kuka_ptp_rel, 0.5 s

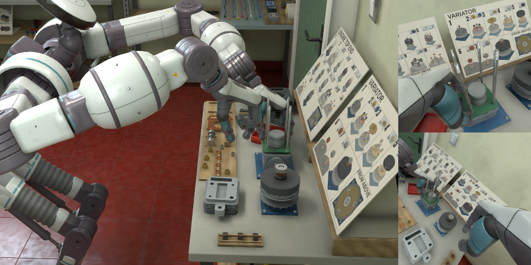R joints -5 106 61 101 102 -68 6, 720 -445 286, 0 0 -100, 94 34 0, 8, tips 21 38 153, 23 79 154, 9 54 93. L joints 135 26 -99 97 63 -59 88, 843 -98 89, 0 -31 -95, -100 0 0, 34, tips 22 -26 153, 22 -106 155, 9 -55 79. Torso joints 274. Base. Camera 686 -1513 896, -5 87 -49, 100 5 -1

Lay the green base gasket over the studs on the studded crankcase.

R: PTP_REL {A1 -0.03, A2 0.01, A3 -0.01, A4 -0.05, A5 0.02, A6 0.02, A7 -0.04}
R: GRIP(8.0)
L: PTP_REL {A1 -0.16, A2 -0.32, A3 0.06, A4 -0.12, A5 -0.19, A6 -0.11, A7 0.22}
L: GRIP(18.9)
